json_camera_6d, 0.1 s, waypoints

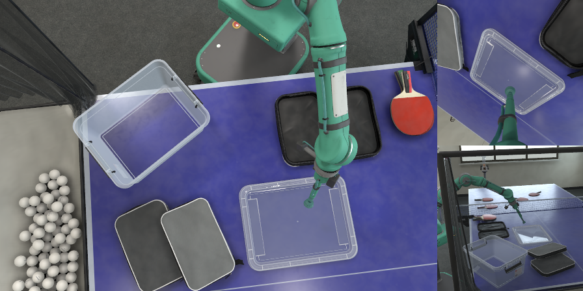R 297 193 1105, -1 62 79, 61 -62 49, 40. Camera 1244, 1 -18 -98
{"arm": {"position": [0.297, 0.193, 1.105], "rotation": [-0.790, -0.491, 0.368, 0.613, -0.617, 0.493], "gripper": 0.040}}

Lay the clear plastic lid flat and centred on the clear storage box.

{"arm": {"position": [0.291, 0.241, 1.161], "rotation": [-0.762, -0.566, 0.315, 0.643, -0.602, 0.473], "gripper": 0.040}}
